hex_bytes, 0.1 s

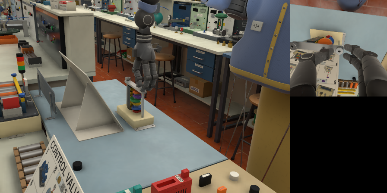R 4 379 1093, 1 100 1, 53 0 -85, 28, tips 0 -26 176, 15 25 178, -15 25 178. Base. Camera 567, 1 37 93, 100 -3 0

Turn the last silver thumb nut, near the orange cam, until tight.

7FB8027FC8028065B5D0B800800800800800800800800800800800800
